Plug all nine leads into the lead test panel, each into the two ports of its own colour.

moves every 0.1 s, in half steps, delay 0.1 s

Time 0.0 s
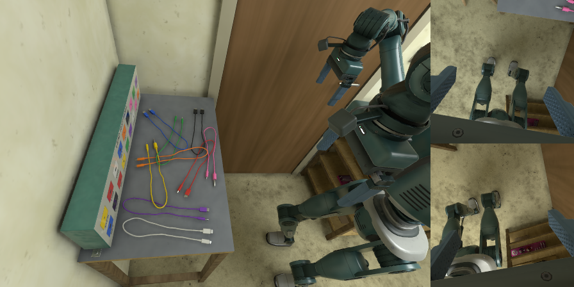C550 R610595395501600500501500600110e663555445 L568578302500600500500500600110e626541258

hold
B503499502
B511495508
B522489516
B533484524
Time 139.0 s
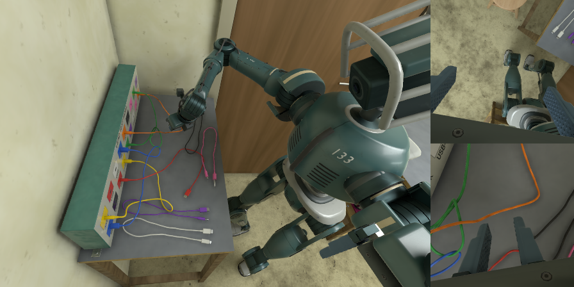C550 R486661403472588538581501558030e528601452 L558578253500600500466500594110e621554228

R547520621500556498500
R547520621502550498500
R545518619502542500500
R542522611500530500500
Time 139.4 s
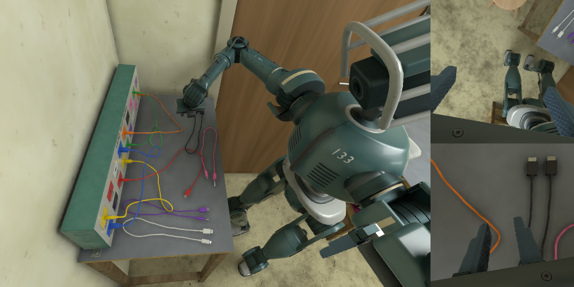C550 R496665428490588546598501521030e543603464 L558578253500600500466500594110e621554228

R537530596500520500500
R526538568
R514544537
R503536514
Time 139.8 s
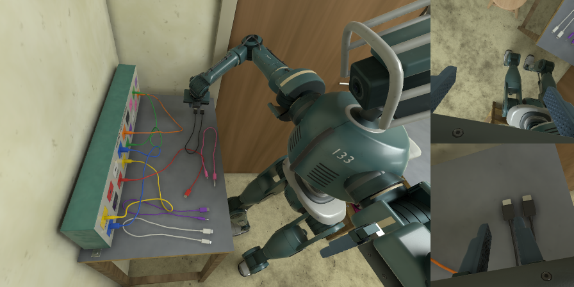C550 R504671448497588547600501505030e558602471 L558578253500600500466500594110e621554228

R500520504
hold
hold
hold
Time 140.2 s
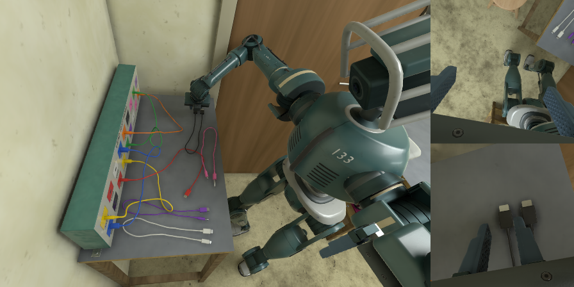C550 R504676450497588547600501505030e558602471 L558578253500600500466500594110e621554228

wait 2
R500500498500502500500
hold
R498500498
hold
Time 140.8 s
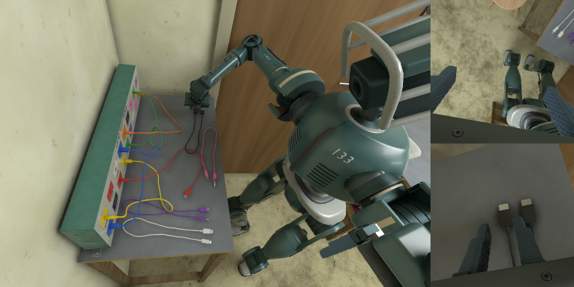C550 R504676449497588547600501504030e557602471 L558578253500600500466500594110e621554228

hold
R503506510500504498497
R505512518500506498500
R503520516
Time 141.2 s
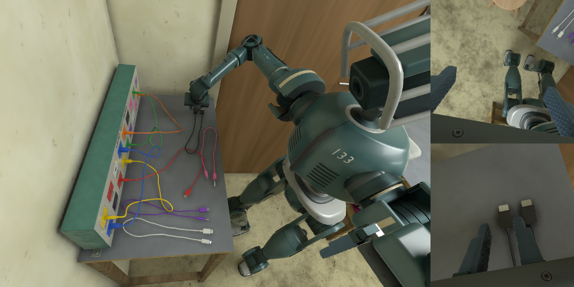C550 R504677450499588547600500502027e557602471 L558578253500600500466500594110e621554228

R502522508
R500524502
R500524500
R500522500
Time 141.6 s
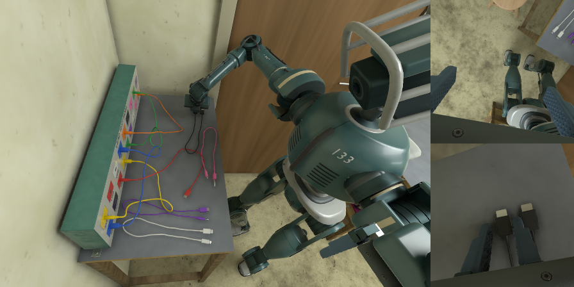C550 R504682452499588547600500501027e557602471 L558578253500600500466500594110e621554228

R500516500
R500510500
hold
hold
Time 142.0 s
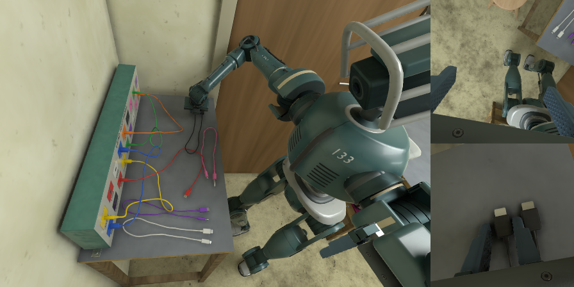C550 R504684452499588547600500501027e555603470 L558578253500600500466500594110e621554228

R500500500498502500494
hold
R500500500500500500500
hold
hold
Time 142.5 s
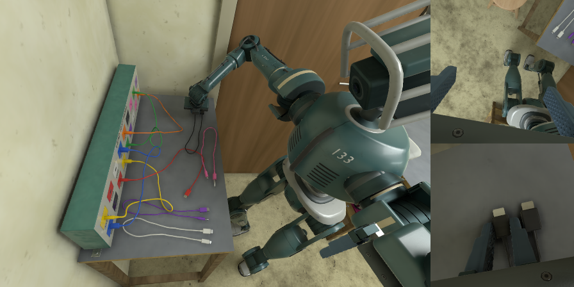C550 R504684452500588547600500501021e556603470 L558578253500600500466500594110e621554228

hold
R502500500500500500479
hold
hold
hold
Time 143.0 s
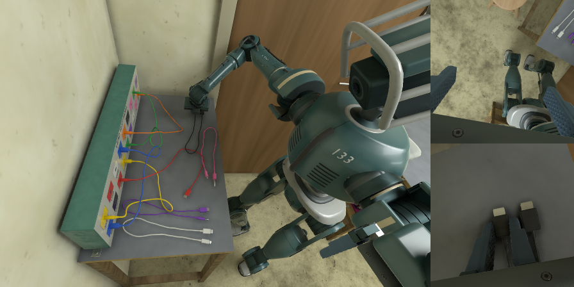C550 R505684452500588547600500501019e556603470 L558578253500600500466500594110e621554228

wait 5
R500502500
hold
hold
R498476498500496502500
R495450490500490502500
R484434459500480500500
R470436424500468500500
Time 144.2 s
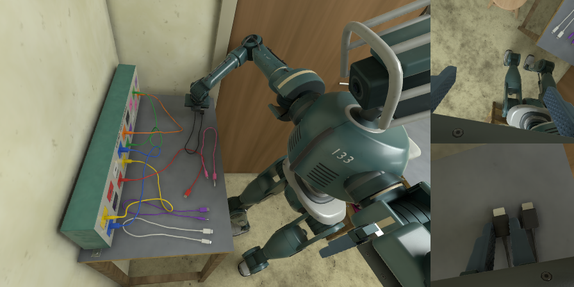C550 R504678451496588547600501506019e558602471 L558578253500600500466500594110e621554228

R460452394502456500500
R459468379502446500500
R463478374500436500500e426502464
R467478370500430500500e430494460
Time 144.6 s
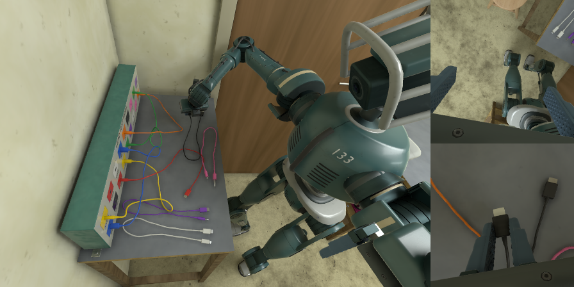C550 R496668429481588544592501539019e548603467 L558578253500600500466500594110e621554228

R469476368500426502500
R473478368500426500500
R475476368500426500500
R477476367500426500500
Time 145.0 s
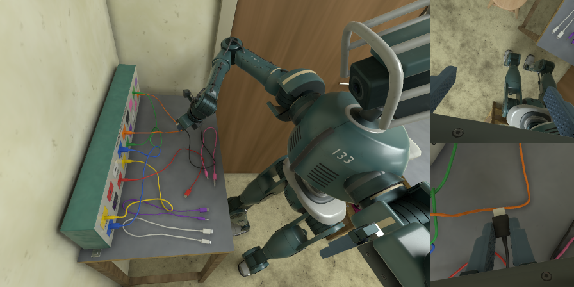C550 R490664402461588529560501580019e534603458 L558578253500600500466500594110e621554228

R477476367498430500500e445490445
R473478368500436498500e445486437
R467478370500442500500e446488429
R463478372500450500500e448488421
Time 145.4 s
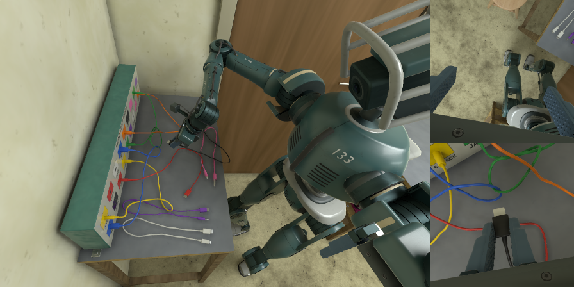C550 R485659374452588507515500599019e522601445 L558578253500600500466500594110e621554228

R455478377500464500500e451486413
R444480383500478500500
R430482392498490500500
R419490401498496500500
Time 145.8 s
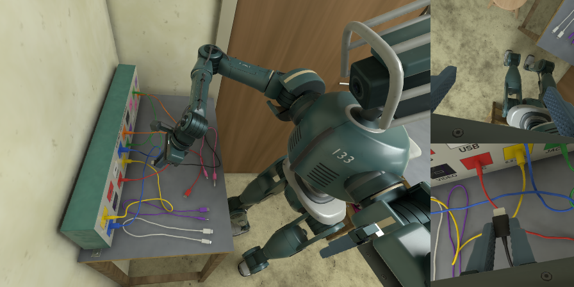C550 R474654349452588496492500600019e512598427 L558578253500600500466500594110e621554228

R415514413
R418542423e481520405
R441572445
R466584466
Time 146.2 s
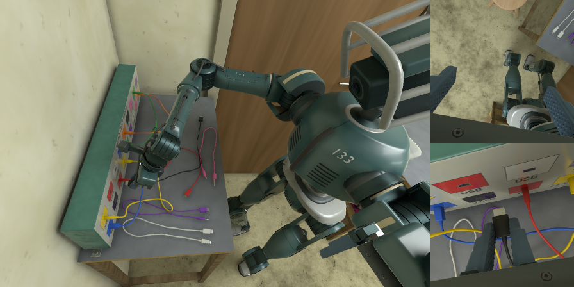C550 R457658331452588495491500600019e506601406 L558578253500600500466500594110e621554228

R484572471
R490544467
R495520476
hold
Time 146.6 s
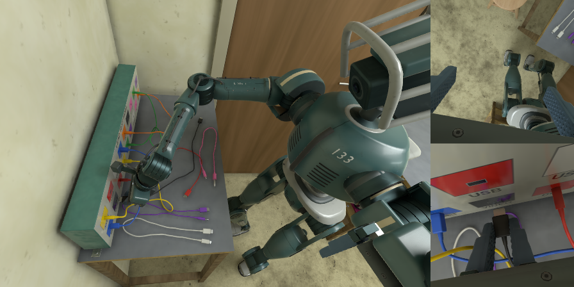C550 R454671324452587495491501600019e506608396 L558578253500600500466500594110e621554228

hold
R500500502
hold
hold
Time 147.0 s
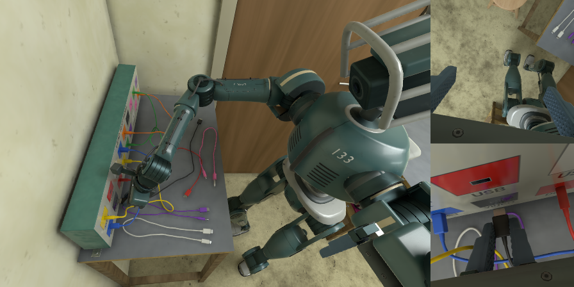C550 R454671324452587495491501600019e506609395 L558578253500600500466500594110e621554228

hold
R500500500
R498500500502500498500
R492500500
R488500497502500500500
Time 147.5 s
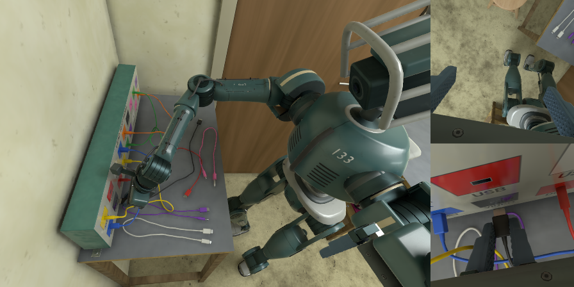C550 R453671324452588496491500600019e506609394 L558578253500600500466500594110e621554228

R486500497
R484500499
R480500499
R478500499
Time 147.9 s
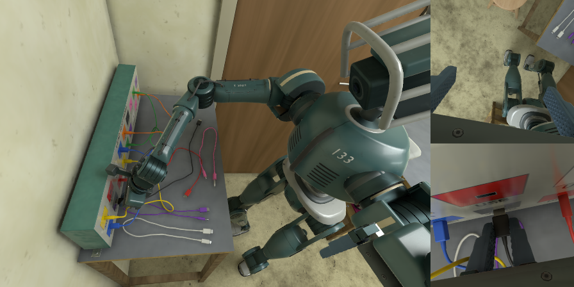C550 R451671323452588496491499600019e506609393 L558578253500600500466500594110e621554228

R472500498
R470500498
hold
R482500499
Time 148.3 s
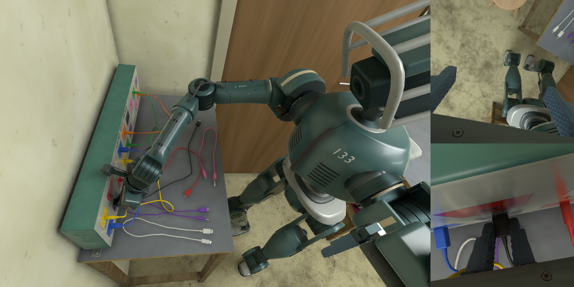C550 R449671323454589497491499600019e507609391 L559578254500600500466500594110e621554228

R490502499
R496502500
R500500500
R502500500
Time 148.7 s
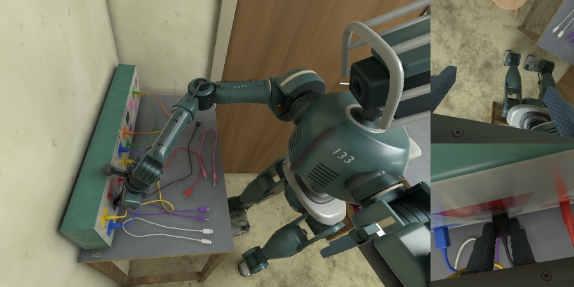C550 R449671323453588497491499600019e506609391 L558578253500600500466500594110e621554228

hold
R502500500
hold
hold
R502500500500500500510
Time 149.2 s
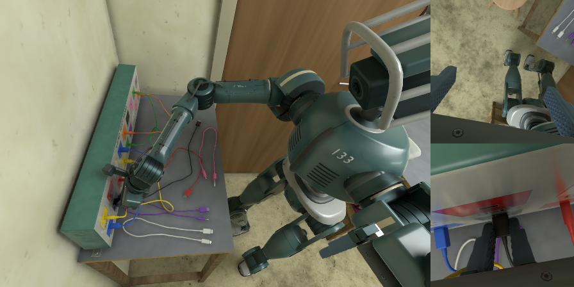C550 R449671323452587496491499600019e506609392 L558578253500600500466500594110e621554228

hold
hold
hold
R508488500e500486508
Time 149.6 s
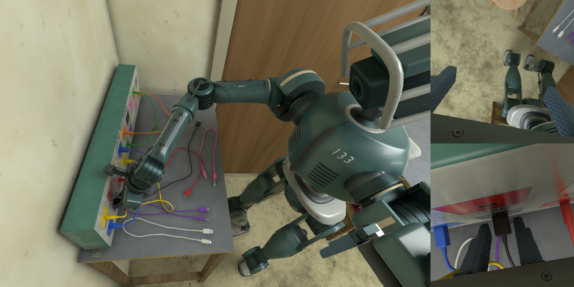C550 R449671323452587496491499600029e506609392 L558578253500600500466500594110e621554228

R524464503498500500500e497472520
R544444504498496500497
R560434505498490498500
R579444512500474498500
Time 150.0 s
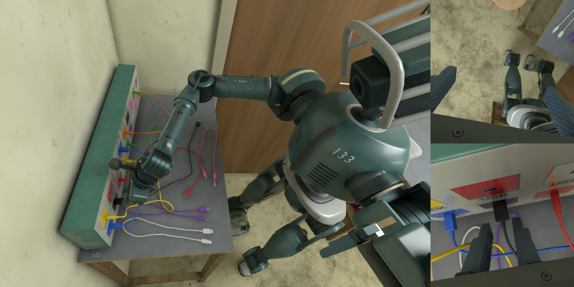C550 R456663324452587494489500599026e506605396 L558578253500600500466500594110e621554228

R599460524500454500500e505474584 Le500500502
R610488536500438500500e514484603
R614514542500426500500
R612536546502422498500
